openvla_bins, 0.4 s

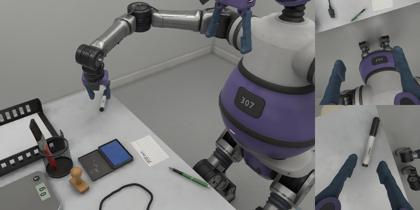R -219 -40 1103, -1 55 84, 100 0 1, 44. L 172 -160 709, -1 80 60, -59 -48 64, 100. Camera 697, 1 -80 -60

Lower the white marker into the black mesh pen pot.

128 148 142 128 128 128 112 128 128 128 128 128 128 255
